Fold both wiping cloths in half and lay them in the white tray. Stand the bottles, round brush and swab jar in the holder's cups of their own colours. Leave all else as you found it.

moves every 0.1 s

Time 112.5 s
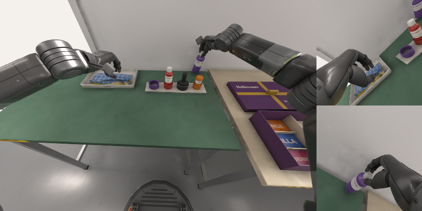C550 R565566406501590543503457590018t515536626i524567626m506572626r490540566l479539559e596541291 L452566354501591541475540412017t515469624i524437625m506437625r490460566l479461559e378550274

R480458464501497500500t503530487i498483495m500484494l501500497e516478486
R476462457500497500500t503530486m500484494r500500497e516481485
R475465457500497500500r500500497l501501498
R474467458500497500500r500500497l501500498
R474468458500497500500t503528487r500500497l500500498
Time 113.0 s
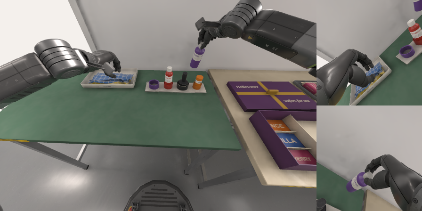C550 R554550388499590544499456590016t514538625i525566626m507571626r490540561l479540555e604531283 L452566354501591541475540412017t515469624i524437625m506437625r490460566l479461559e378550274

R473467457500497500500r500500497l500500498
R472468457499497500500
R467473458499496500500r500501497l500501498
R460480461500496500500
R455489465500496500500
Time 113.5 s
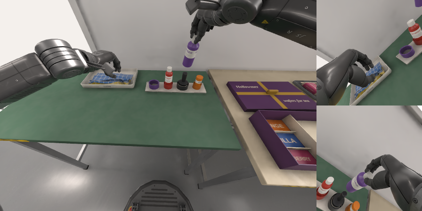C550 R536536366497590544493456589016t514537625i525565626m507571626r491541557l479541552e605523280 L452566354501591541475540412017t515469624i524437625m506437625r490460566l479461559e378550275

R451496470500497500500t504528487r499501499l500501499
R449505477499497500500
R450514486500497500500e471494516
R454524500500496500500r500502499e469501519
R458532511500496500500
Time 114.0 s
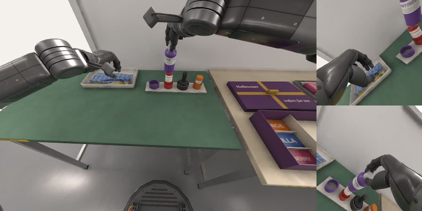C550 R511542360494590544488455589015t514537625i525565625m506571625r490543556l478542551e592519286 L452566354501591541475540412017t515469624i524437625m506437625r490460566l479461559e379550275

R462538517499497500500
R467543519499498500500
R476540521499499500500t502528487i498491496m499485495
R484530517499499501500t501516492i499495498m499492498
R492510506t502513493
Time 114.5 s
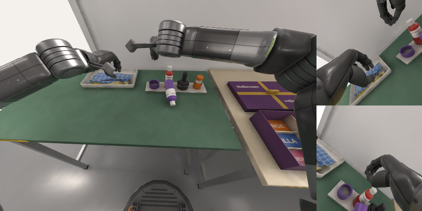C550 R497557367493590543485456589000t516553619i524559623m506559622r490543556l478542551e579526295 L453566354501591540475539412017t515469624i524437625m506437625r490460566l479461559e379550274

Rt499488506i500502502m500503504r500497510l501497508
R500497496t500490505i500500502m500501503
R501498498i500499501m500499502
Rt500497501i500496500m500496500
Ri500495500m500496500r500500501
